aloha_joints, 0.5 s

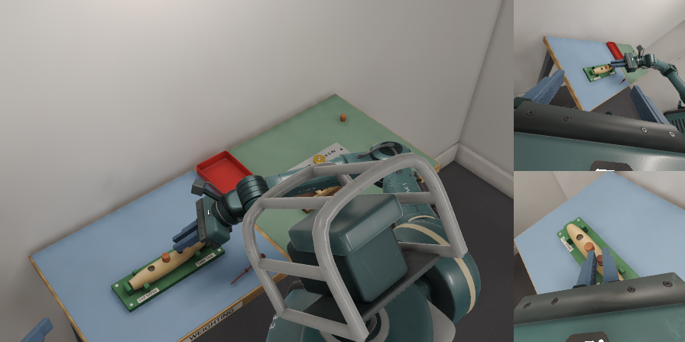R joints 79 39 -86 109 -112 39 16, 503 6 73, 40 67 -62, 86 -51 0, 11. L joints 10 54 40 109 -67 93 -6, 389 376 247, 54 -76 -38, -63 -65 41, 110. Torso joints 263. Base. Camera -238 386 1087, 56 -45 -70, -63 -78 0
[0.171, 0.948, 0.704, 1.905, -1.176, 1.622, -0.105, 1.00, 1.374, 0.681, -1.508, 1.904, -1.962, 0.683, 0.286, 0.10, 0.263, 0.000, 0.000, 0.000]

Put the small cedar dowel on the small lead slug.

[0.171, 0.948, 0.702, 1.904, -1.177, 1.622, -0.106, 1.00, 1.347, 0.677, -1.515, 1.895, -1.990, 0.666, 0.287, 0.00, 0.263, 0.000, 0.000, 0.000]
